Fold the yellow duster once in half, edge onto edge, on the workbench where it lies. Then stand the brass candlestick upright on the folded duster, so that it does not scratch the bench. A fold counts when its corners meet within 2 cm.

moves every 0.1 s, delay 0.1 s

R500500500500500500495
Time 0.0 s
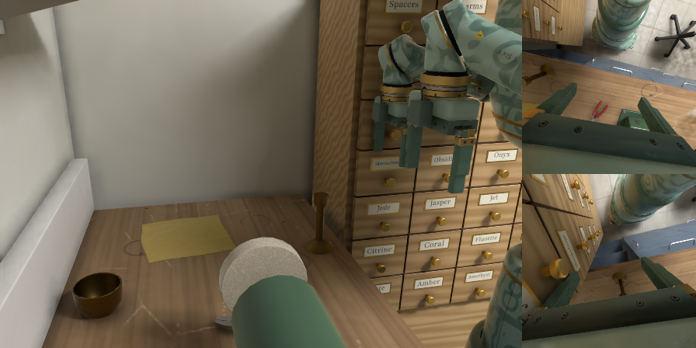C519 R573571486501600500520500402110e644528485 L567556414499600500521500402110e604519354

R495499495500501501500e495501501 L500499499
R486498487500503502492e488504498 L499498497
R473498478499507504500e478506496 L498498496
R460497472498511506494e469507496 L498498495
R453497473497514507500e464506494 L497496494
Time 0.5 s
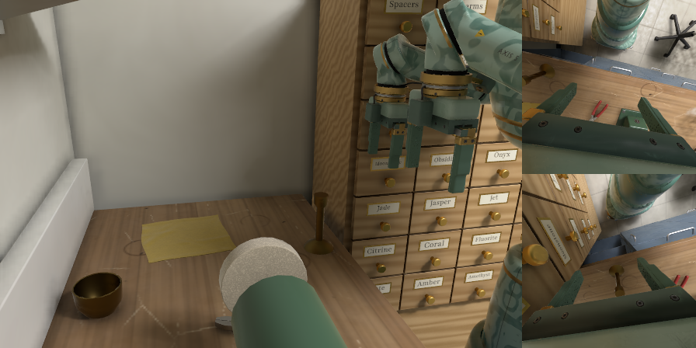C519 R563570478496600499511499401091e635530484 L566556412499600500521500402110e604518353

R451497478496515508495 L497495493
R451497482496516509500 L497495492
R451497484496517510494 L497495491
R452497485496518510500 L496494489
R453497486496518509495 L496493489
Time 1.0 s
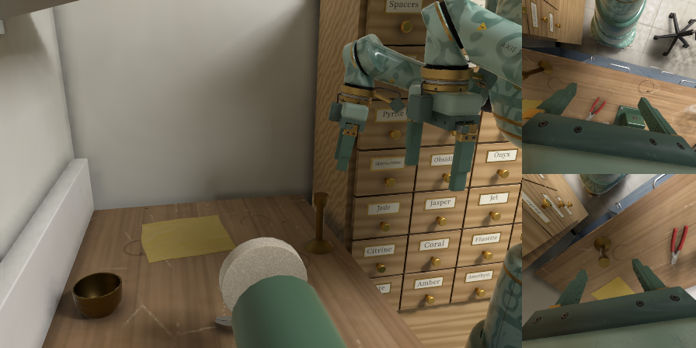C519 R535569467479598497479492403075e618531479 L564553407499600500521500402110e603516349

R456496488495518508500 L495493488
R459495490495518507495e473496493 L495493488
R463494494496518506500 L495493488
R467493497497519504496 L496493488
R471492498496519503500e476494492 L495493487
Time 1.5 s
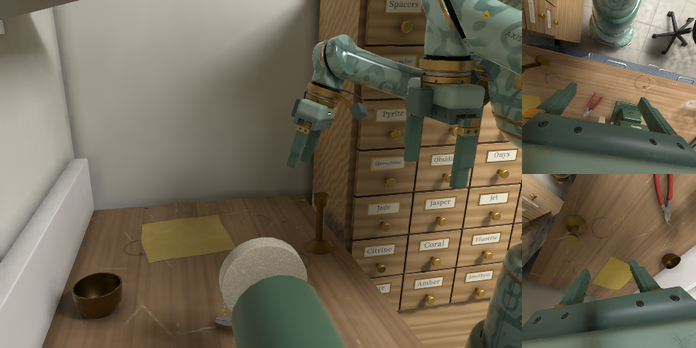C519 R516567464469595499452483414066e603528473 L562549402499600500521500402110e601514344

R474492498496519502495e476494498 L495493487
R478492500496519501500e478493495 L495493488
R479491502496519500496e479491489 L495493488
R481490502496519499500e479489487 L495493488
R483490503496519499496 L496493488
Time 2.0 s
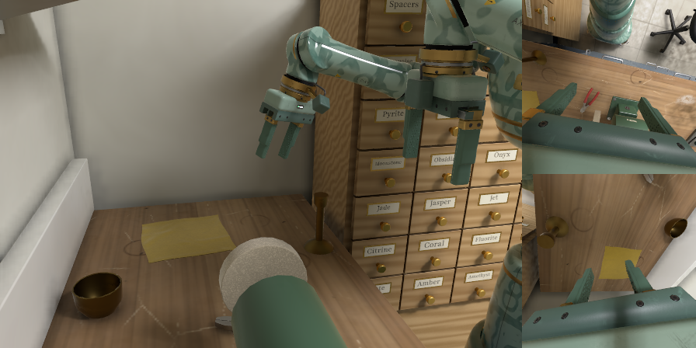C519 R504563464469595503426478437057e591524469 L559546395499600500521500402110e600511339

R484490504496518498500 L495493488
R485490504496518498495 L495493487
R486489504496519497500 L495493488
R488490504496519497496 L495493488
R489490505496518497500 L496493488
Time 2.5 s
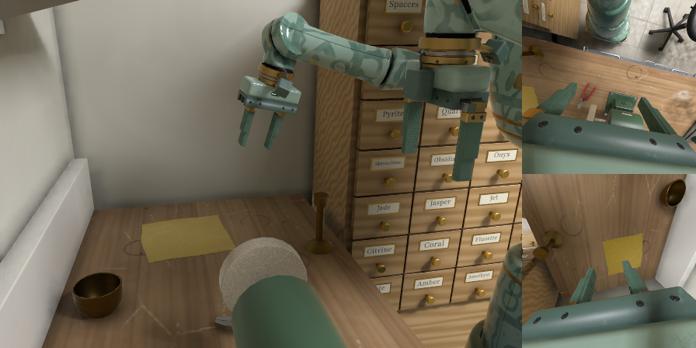C519 R496558466475597506408478468044e581517463 L556542389499600500521500402110e600507334

R489489506496518497497 L496493488
R489489506496518497500 L495493488
R490489505496518496496 L495493488e497490489
R491489506496518496500 L496493489
R491488506496519496496 L496494490
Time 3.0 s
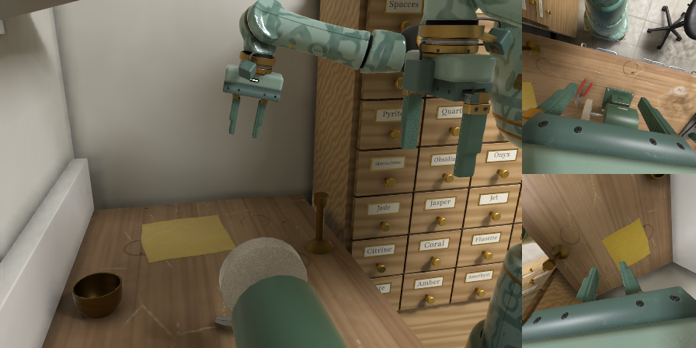C519 R490552469484599505401484505033e570508460 L553538382499600500521500402110e599503329

R492489507496518496500 L497495492
R492488507495518496496 L497495492
R493489507495518496500 L498496493
R493489506495517496500 L499497495
R495490505496514496500 L499498496
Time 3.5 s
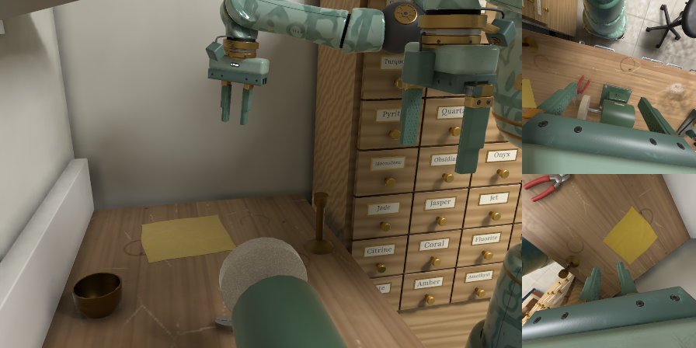C519 R486546473493600500407494537029e561498461 L552536378499600500521500402110e599501327

R496492504497511497500 L499498497
R498495503498507499500 L499498498
hold
hold
hold
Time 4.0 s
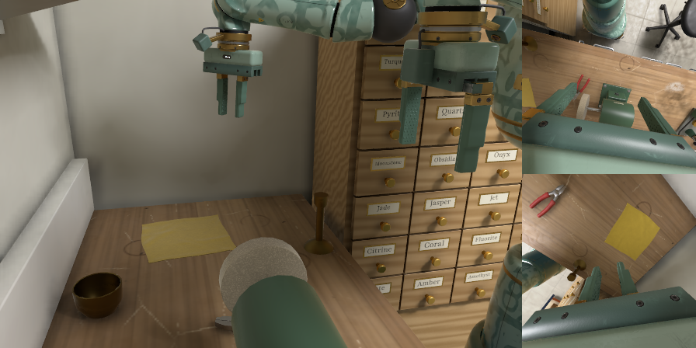C519 R485544474495600498411496545029e558495461 L551536378499600500521500402110e599501326

L501500500
R500502500 L501502500e498497496
R500507500e499505499 L501507500e495493491
R500512500e499509496 L500511500e493494489
R500516500e499512494 L500516500e493499490
R501520500e499516494 L500520500e494504491
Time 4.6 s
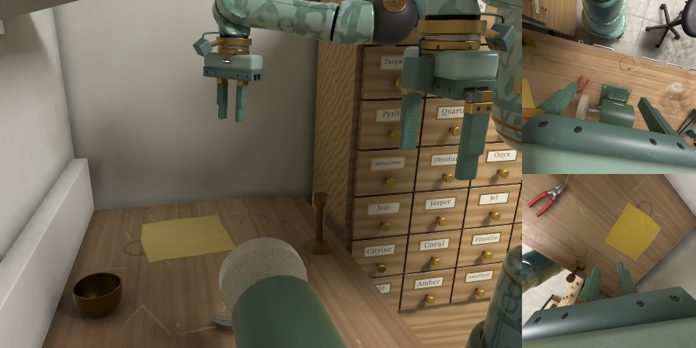C519 R485548474495600498411496545029e558499460 L551539378499600500521500402110e596499322

R501523500e500518495 L501524500e495508493
R501526500e500520497 L501526500e497511494
R500523500e499519497 L501523500e497512495
R500522500e499519497 L500521500e496513496
R501521500e499520497 L500521500e496514497
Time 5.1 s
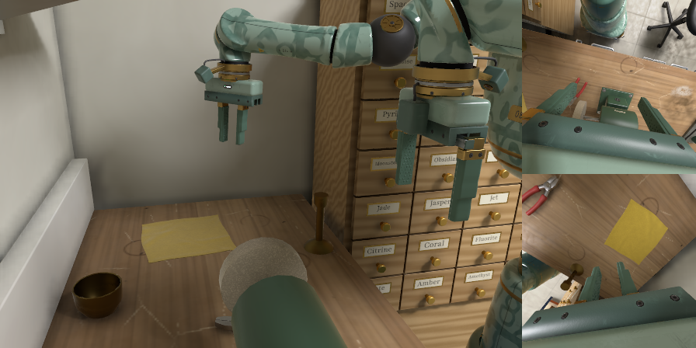C519 R485562474495600498411496545029e558509458 L551553378499600500521500402110e594505319

R501520500e499519497 L500520500e497514497
R500518500e499517497 L501518500e497513497
R500519500e499517497 L501518500e497514497
R501519500e499518497 L501519500e497514498
R501519500e499518497 L501519500e497514498
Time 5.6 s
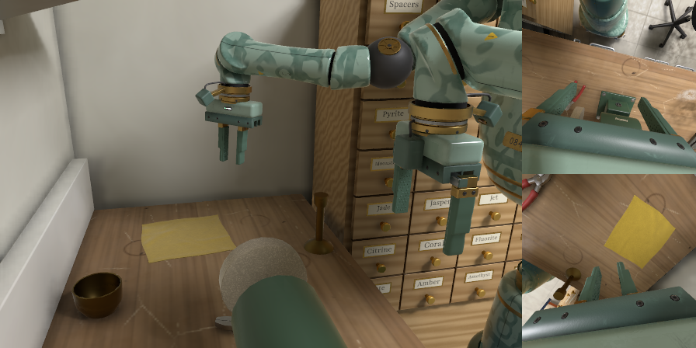C519 R485573474495600498411496545029e558518457 L551564378499600500521500402110e593512318

R501518500e499518497 L500518500e497514498
R501519500e498518497 L500519500e497515498
R500519500e498518497 L500519500e497515498
R500519500e498518497 L500519500e496515498
R500518500e498518496 L501519500e496515498
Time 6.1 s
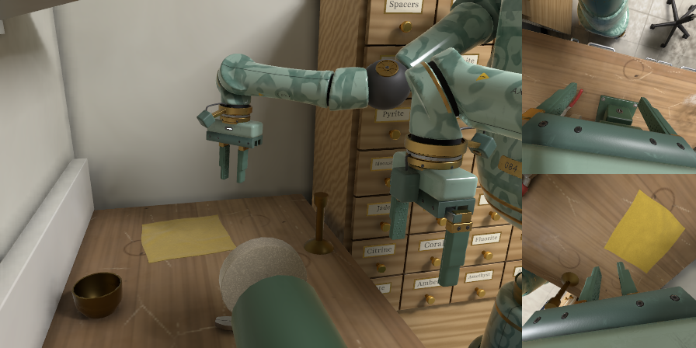C519 R485582474495600498411496545029e557528455 L551573378499600500521500402110e591520317

R500520500e498519496 L501520500e496516498
R501522501501500499500e498521496 L501521500e496517498
R501521500e498521496 L500521500e496517498
R501521500e499520495 L500521500e496517498
R500521500e499520495 L500521500e496516498
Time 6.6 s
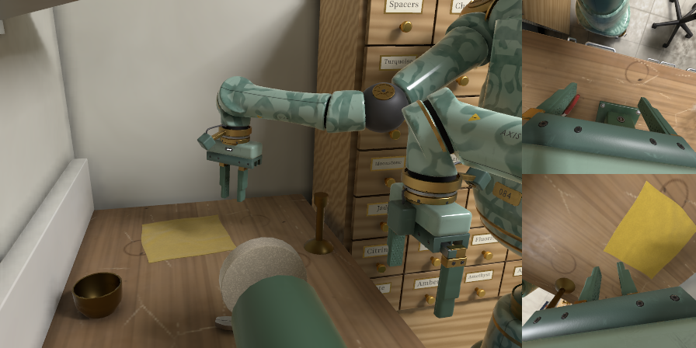C519 R485594474496600499411496545029e556539453 L551585378499600500521500402110e589528316

R500521500e498520495 L501521500e495517498
R501521500e498521494 L500521500e495517498
R501521500e498520494 L500521500e495516498
R500521500e498519494 L500521500e494515498
R500518500e497517493 L501518500e494513497
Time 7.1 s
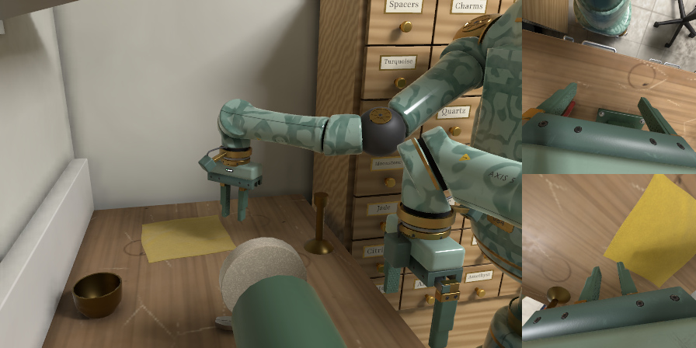C519 R485604474496600499411497545029e555549450 L551595378499600500521500402110e587537315

R500514500e497516491 L501514500e493511497
R501509500e498510493 L501509500e494506498
Re499502496 L500504500e496499499
hold
hold
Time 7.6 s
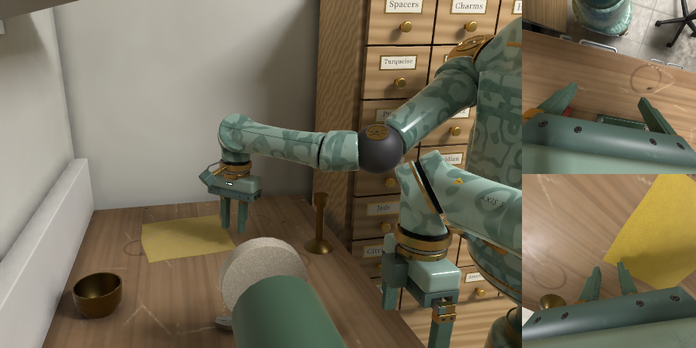C519 R485609474495600499411496545029e554553447 L551601377499600500521500402110e585539314

hold
hold
hold
R500501500
R500503499
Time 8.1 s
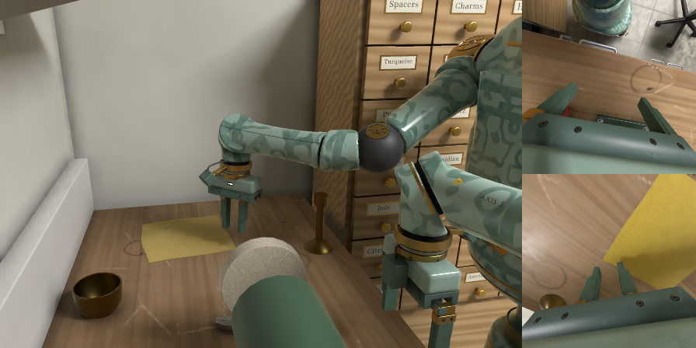C519 R485610474496600499411496545029e554553447 L551601378499600500521500402110e585539314

R500505498
R501506497
R501505497
R500505498
R500505498
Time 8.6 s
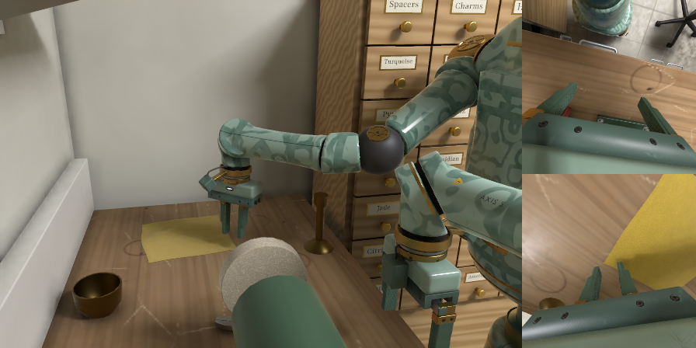C519 R485612472496600499411496545029e555554447 L551601377499600500521500402110e585539314

R501506499
R501505499
R500505499
R500505499
R500505500
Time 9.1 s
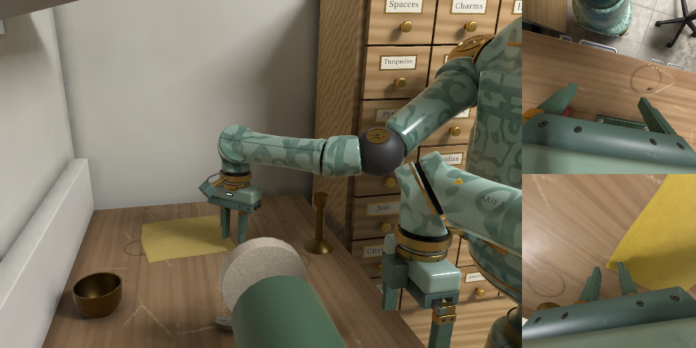C519 R485616471496600499411496545029e555555448 L551601378499600500521500402110e585539314

R500505500
R501505500
R501505500
R500505500
R500505500
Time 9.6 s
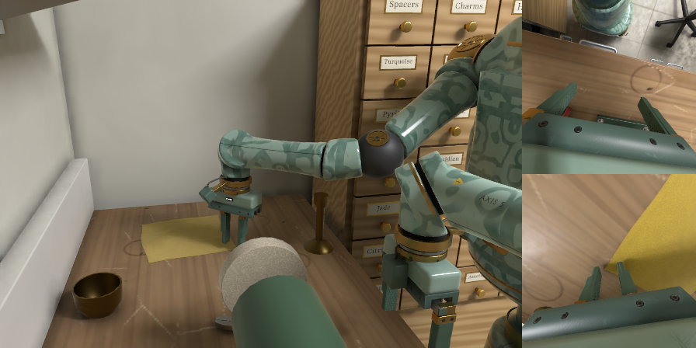C519 R485618471496600499411496545029e555557449 L551601377499600500521500402110e585539314

R500505500
R501505500
R501505500
R500505500
R500504500
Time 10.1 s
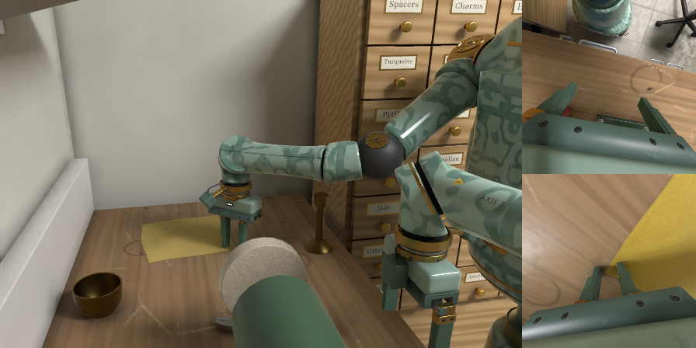C519 R485621471496600499411496545029e555558450 L551601377499600500521500402110e585539314

R500500500
hold
hold
hold
hold
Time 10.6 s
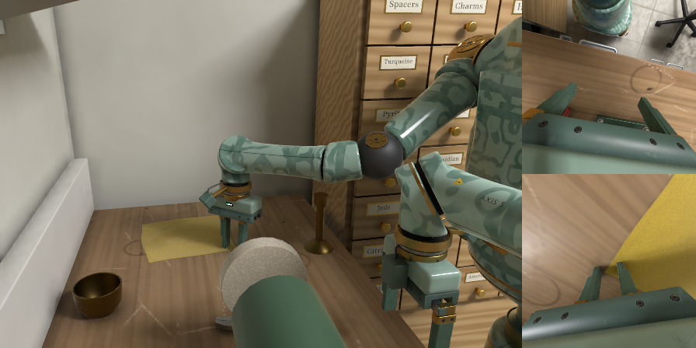C519 R485621471496600499411497545029e555558450 L551601377499600500521500402110e585539314

hold
R500501500
R500502500499500501489
R499502500
R498503501500501500485
R497502502
R498502502500500500495
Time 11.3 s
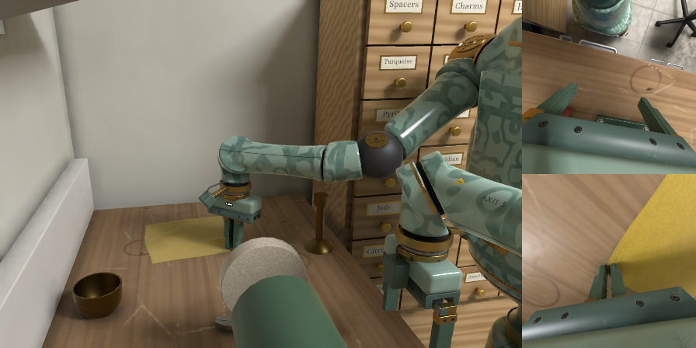C519 R484621472495600499411496545002e555557450 L551601377499600500521500402110e585539314

R498503502500500500495
hold
R499503501
hold
hold
